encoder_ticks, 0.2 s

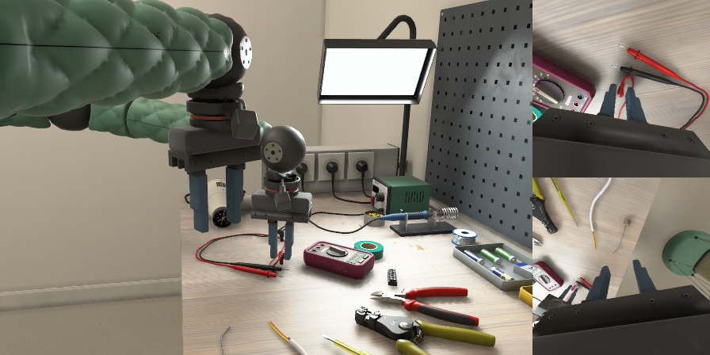R joints 95 29 -92 89 94 -91 120, 853 -52 195, 0 0 -100, -86 -51 0, 41. L joints 84 28 -92 64 87 -83 -78, 996 199 27, 0 0 -100, -91 42 0, 18. Torso joints 611. Camera 810 -615 391, 18 95 -25, 98 -19 0
3129,2374,1006,3063,3116,1018,3412,41,3002,2365,1004,2778,3033,1104,1157,18,611

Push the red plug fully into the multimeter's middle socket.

3129,2374,1006,3063,3116,1018,3412,41,3002,2366,1004,2778,3033,1104,1158,0,611
